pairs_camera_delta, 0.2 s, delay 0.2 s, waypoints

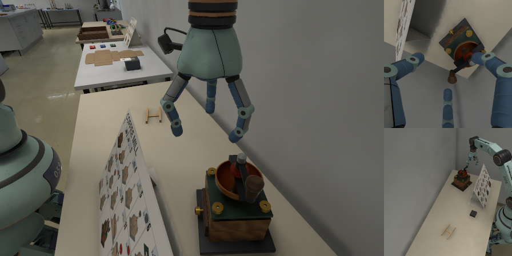R 26 -10 337, 1 82 58, 94 -20 28, 88, tips 0 -52 147, 45 26 147, -45 26 147. Base. Camera 1303, -1 -82 -57

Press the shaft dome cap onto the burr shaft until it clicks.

done
